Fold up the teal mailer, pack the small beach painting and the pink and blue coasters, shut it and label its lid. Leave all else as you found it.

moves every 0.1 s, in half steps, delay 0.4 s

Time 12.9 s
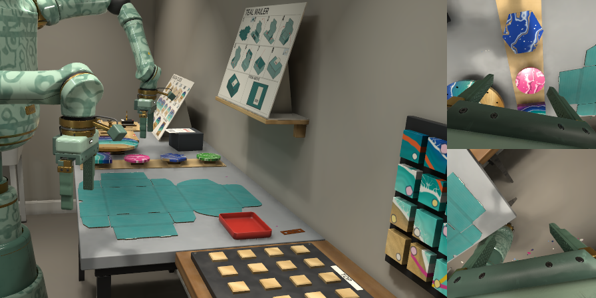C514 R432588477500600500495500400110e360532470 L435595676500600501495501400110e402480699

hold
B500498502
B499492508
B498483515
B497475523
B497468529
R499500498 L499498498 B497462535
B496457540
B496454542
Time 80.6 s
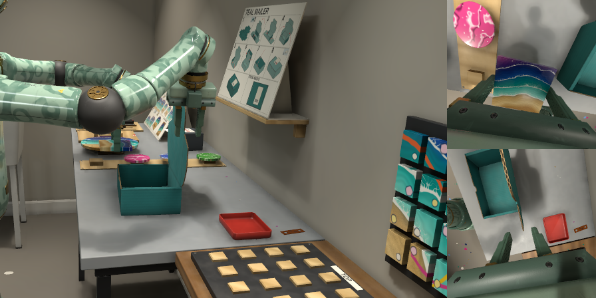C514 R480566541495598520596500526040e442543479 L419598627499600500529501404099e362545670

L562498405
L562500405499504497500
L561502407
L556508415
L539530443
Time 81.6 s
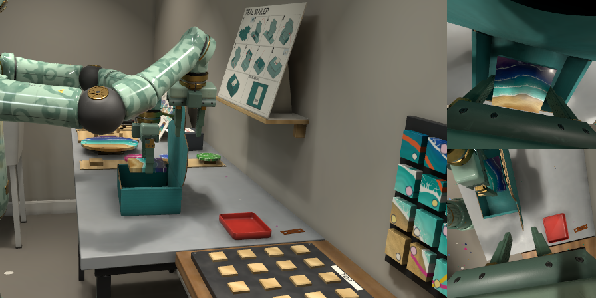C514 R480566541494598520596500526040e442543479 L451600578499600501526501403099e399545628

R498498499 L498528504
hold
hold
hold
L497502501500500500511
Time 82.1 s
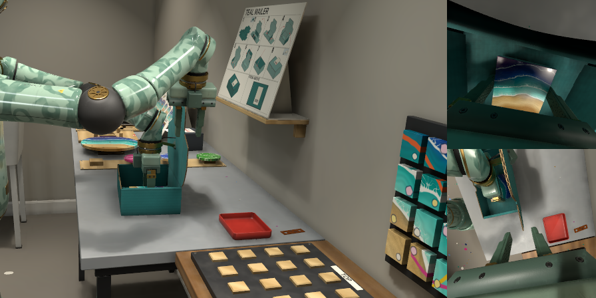C514 R480566541494598520596500526040e442543479 L452621576499600500525500403099e398558624

hold
hold
L500502500
L500476500
L500430500
L498402504
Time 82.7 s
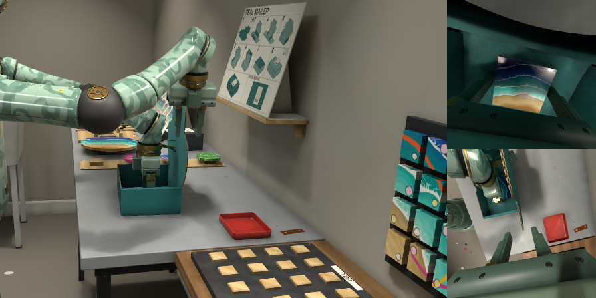C514 R480566541494598520596500526040e442543479 L452622577500600500525500403110e398559624

L495404511
L489428532
L480460568
L475484596
L471494609
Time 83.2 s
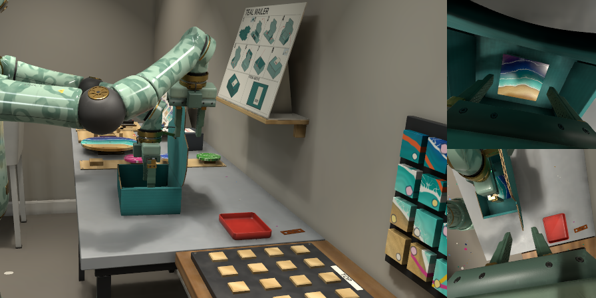C514 R480566541494598520596500526040e442543479 L452607577500600500525500403110e399549628

L468496612
L468498612
L468500612e438508569
L468500612e437510562
L468500610
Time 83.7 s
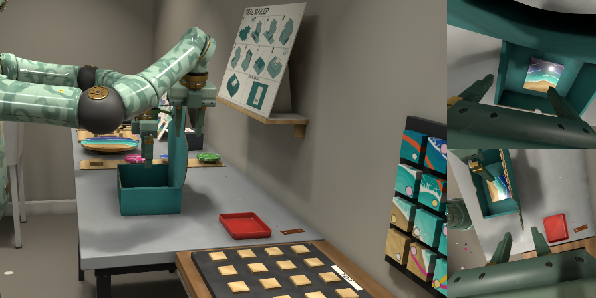C514 R480566541494598520596500526040e442543479 L447599596500600500525500403110e392545643

L468502610
L470508611
L473516610
L474522608
L474526606
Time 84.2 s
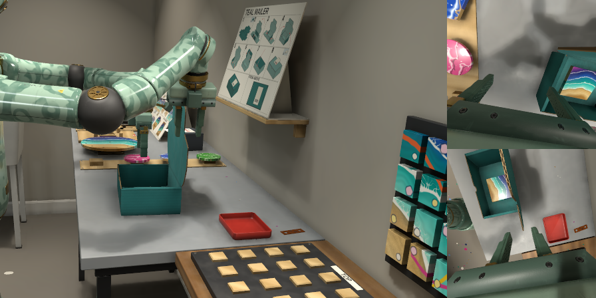C514 R480566541494598520596500526040e442543479 L438599629500600500525500403110e372547664

L478524597
L482518577
L488512549
L495504522
hold
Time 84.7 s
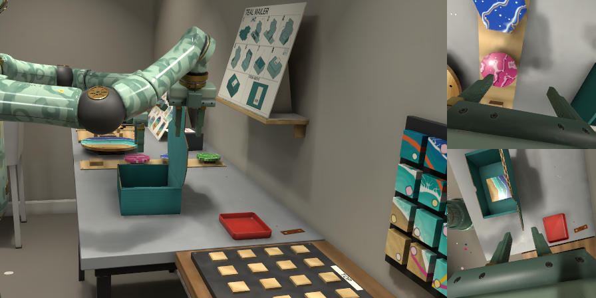C514 R480566541494598520596500526040e442543479 L431605659499600500525500403110e359550671

hold
hold
L497522497
L497544497500502500500
L499548497
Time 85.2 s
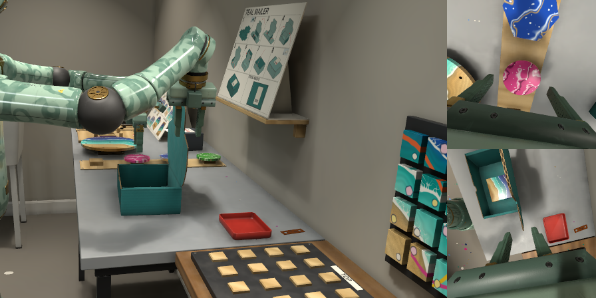C514 R480566541494598520596500526040e442543479 L429607668499600500525500403110e357550672

L499540497
L499524497501500498500
hold
hold
hold
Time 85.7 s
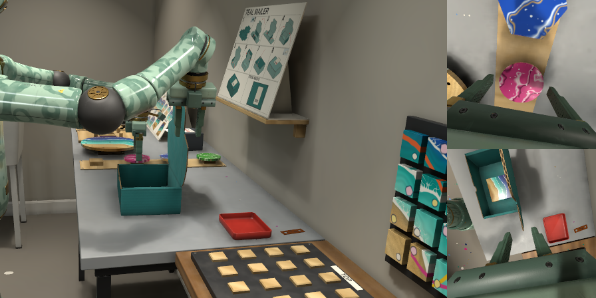C514 R480566541494598520596500526040e442543479 L429617667499600500525500403110e357555671

L498498499500500500475
hold
hold
L500500500
L501482498
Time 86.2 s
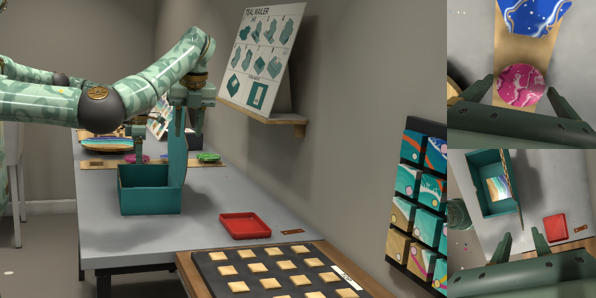C514 R480566541494598520596500526040e442543479 L429618667500600500525500403108e356555671

L501450494
L505434474
L512442442
L518456416
L521462405
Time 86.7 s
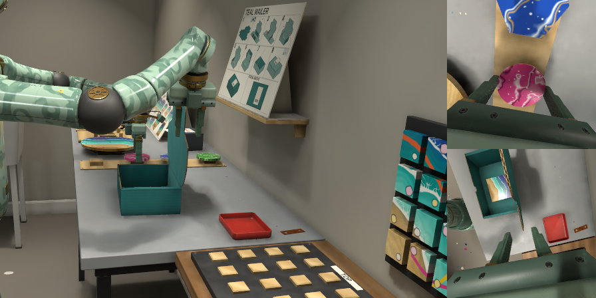C514 R480566541494598520596500526040e442543479 L429613666500600500525500403091e356553671

L523466401
L523468399
L524476397
L525488395
L526496394
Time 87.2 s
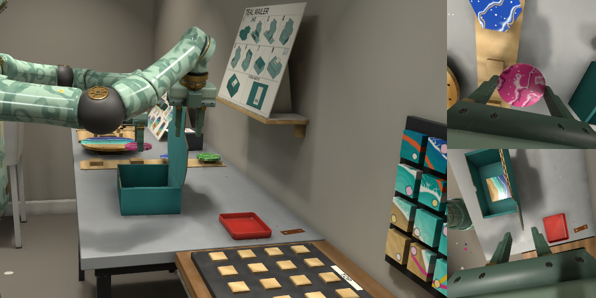C514 R480566541494598520596500526040e442543479 L433602648500600501525501403091e362549669

L527498394
L527498396
L527498396
L527496394e555502432
L527496394
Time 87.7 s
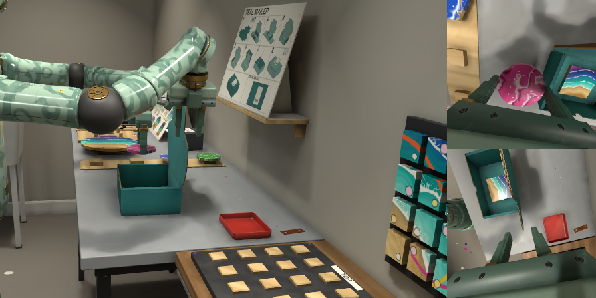C514 R480566541494598520596500526040e442543479 L441598617500600501525501403091e381545657

L527500396
L524504402
L520518422498500499500
L513540453
L506564481
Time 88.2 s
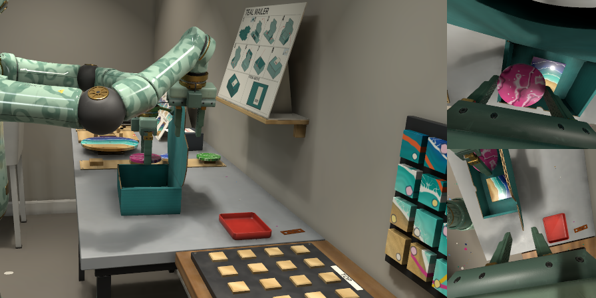C514 R480566541494598520596500526040e442543479 L448598591500600501525501403091e393544642

L502580496
L500576500
L499554502
L499530502
hold
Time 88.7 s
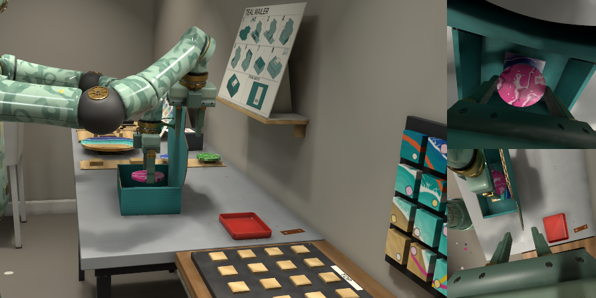C514 R480566541494598520596500526040e442543479 L452611576499600500525500403091e399552626

L497502501
hold
hold
L497502501500500500519
hold
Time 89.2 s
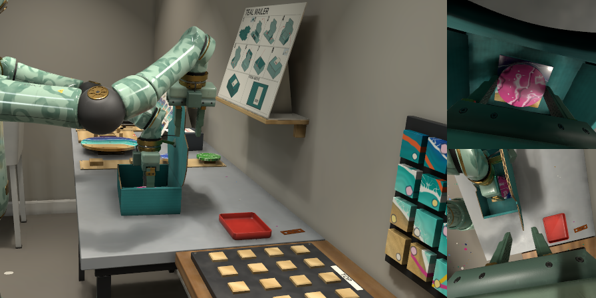C514 R480566541495598520596500526040e442543479 L452618577500600500525500403091e399556625

hold
hold
L498472499501496498500
L498426499502490496500
L498406506502488494500
L495420517504488495500
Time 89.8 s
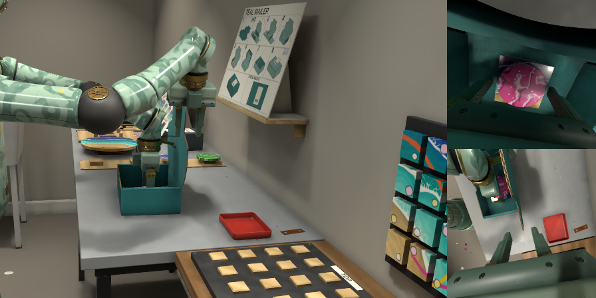C514 R480566541494598520596500526040e442543479 L452619577500600500525500403110e398557625

L488448545504488495500
L478474578505486493500e468486569
L470492600505484493500
L468498610502484494500
L470500611502486494500
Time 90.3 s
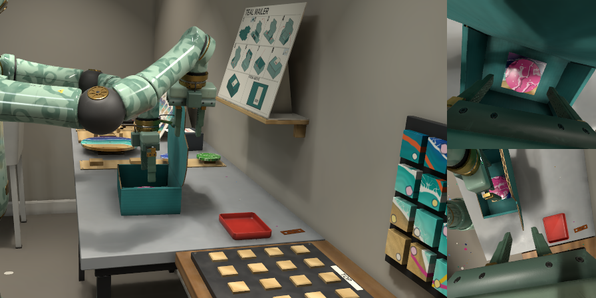C514 R480566541494598520596500526040e442543479 L451601579504600503533501406110e398544632

L468500610505486493500
L468500612507484494500
L468500610505484493500
L475500611505484493500
L484502610504486495500
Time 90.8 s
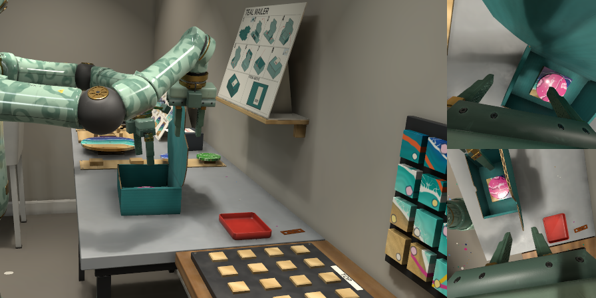C514 R480566541494598520596500526040e442543479 L444599607510599507546501411110e383544654

L503504606504486495500
L531510600505484493500
L550514597505484493500
L557516596506486492500
L559514597506486492500
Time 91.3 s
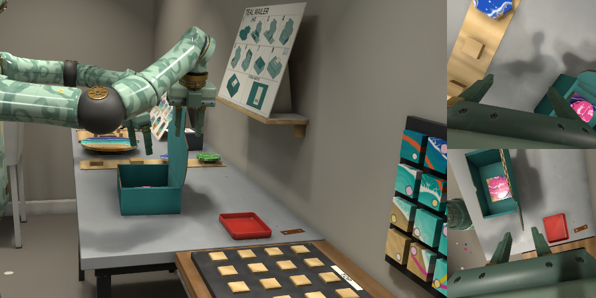C514 R480566541494598520596500526040e442543479 L438600634514598512557502418110e368544666

L558514599506484492500
L555514591506486492500
L548512577506488492500
L534508553505492493500
L516502524
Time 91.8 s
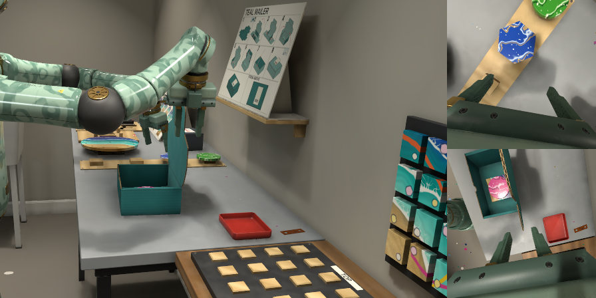C514 R480566541495598520596500526040e442543479 L451604664518597519569501428110e371548664

L505498504501498498500
hold
hold
L502522501
L501544503
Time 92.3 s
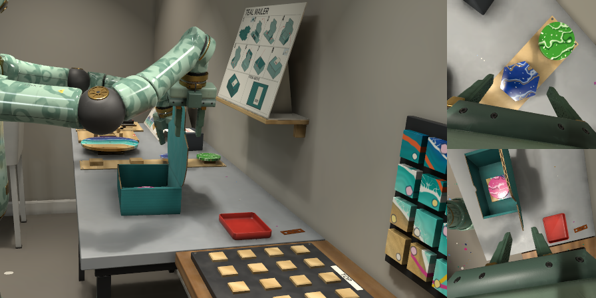C514 R480566541495598520596500526040e442543479 L460607679520595523575500434110e376550660

L500548500
L498540499501502498500
L498524499
hold
hold
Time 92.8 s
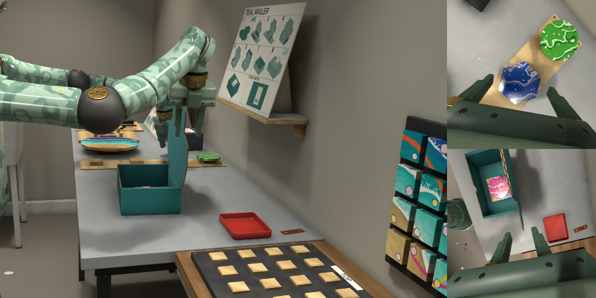C514 R480566541494598520596500526040e442543479 L460613679520595523575500434110e377553658

L498498499500500500472
hold
hold
hold
L500492500
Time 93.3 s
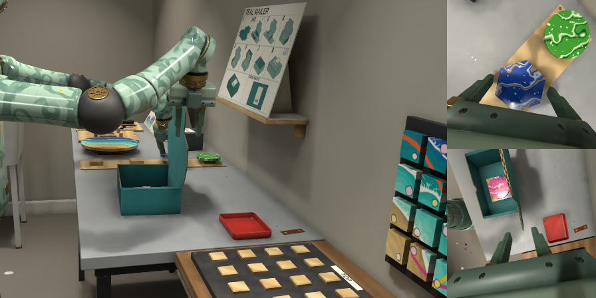C514 R480566541495598520596500526040e442543479 L460617679521595523575500433110e377555658

L497466497500506500500
L491440485500512500504
L475442461500514500500
L460460435500514500500
L450472418499516502500
